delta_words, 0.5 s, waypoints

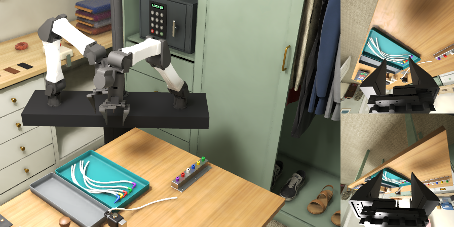R -261 933 1612, 7 86 -51, 100 -3 8, 75. L -194 881 1434, -4 94 -35, 100 6 5, 60. Camera 1056, 1 50 86, 100 -2 0

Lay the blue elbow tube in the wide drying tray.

done
